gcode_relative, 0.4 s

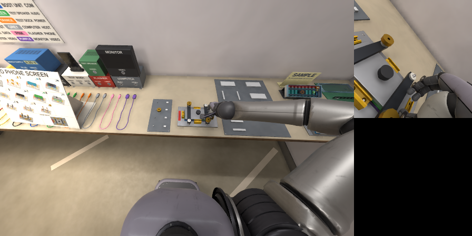R 483 -163 66, 1 0 -100, 100 -1 1, 27, tips 14 27 102, 20 67 105, 5 66 105, -9 34 55. Base. Head 2 58. Camera 121 1 597, 53 2 -85, 4 -100 0

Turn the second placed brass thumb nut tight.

G91 G1 X-3.7 Y7.6 Z0.1 A0.0 B0.0 C0.0 S49.6
M100 (thumb) -1.4 -11.2 -0.2
M100 (base) 0.0 -0.4 -0.1
